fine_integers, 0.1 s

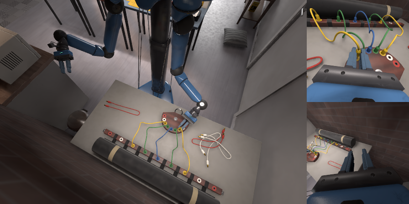R 514 -369 374, 74 52 -42, 57 -82 0, 27. L 448 433 71, 85 -32 -42, -35 -93 0, 14. Base. Camera 775 378 1080, -38 -20 -90, -43 90 -1
51366,-36858,37400,-22954,-7219,-14609,2743,44821,43299,7116,24582,-4510,15633,1399,0,0,0

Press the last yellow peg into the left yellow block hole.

51376,-36850,37400,-22954,-7218,-14608,2743,44832,43295,6578,24583,-4513,15636,42,-5,7,4
